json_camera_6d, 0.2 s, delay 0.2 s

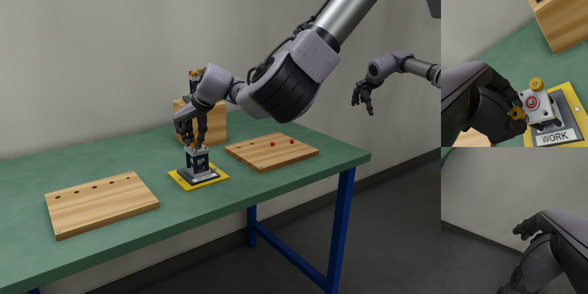R 581 -161 1393, 22 85 48, -17 -45 88, 96, tips 15 -12 123, 26 105 124, 5 106 125, -16 106 122, -40 102 103. L -76 -16 1009, 2 92 39, 72 25 -64, 18, tips 15 -30 124, 22 -61 126, 5 -63 125, -12 -43 56, -28 -40 51. Base. Camera 1365, -3 -92 -40
{"right": {"position": [0.581, -0.161, 1.393], "rotation": [-0.960, 0.276, -0.042, -0.168, -0.452, 0.876], "gripper": 0.096, "thumb": [0.015, -0.012, 0.123], "index": [0.026, 0.105, 0.124], "middle": [0.005, 0.106, 0.125], "ring": [-0.016, 0.106, 0.122], "little": [-0.040, 0.102, 0.103]}, "left": {"position": [-0.076, -0.016, 1.009], "rotation": [0.690, -0.299, 0.659, 0.723, 0.254, -0.643], "gripper": 0.018, "thumb": [0.015, -0.030, 0.124], "index": [0.022, -0.061, 0.126], "middle": [0.005, -0.063, 0.125], "ring": [-0.012, -0.043, 0.056], "little": [-0.028, -0.040, 0.051]}, "base": [0.000, 0.000, 0.000]}

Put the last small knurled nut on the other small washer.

{"right": {"position": [0.581, -0.161, 1.393], "rotation": [-0.960, 0.276, -0.042, -0.168, -0.451, 0.876], "gripper": 0.096, "thumb": [0.015, -0.012, 0.123], "index": [0.026, 0.105, 0.124], "middle": [0.005, 0.106, 0.125], "ring": [-0.016, 0.106, 0.122], "little": [-0.040, 0.102, 0.103]}, "left": {"position": [-0.076, -0.008, 1.013], "rotation": [0.690, -0.298, 0.659, 0.723, 0.254, -0.642], "gripper": 0.002, "thumb": [0.017, -0.045, 0.120], "index": [0.021, -0.052, 0.123], "middle": [0.005, -0.056, 0.122], "ring": [-0.012, -0.042, 0.056], "little": [-0.028, -0.040, 0.051]}, "base": [0.000, 0.000, 0.000]}
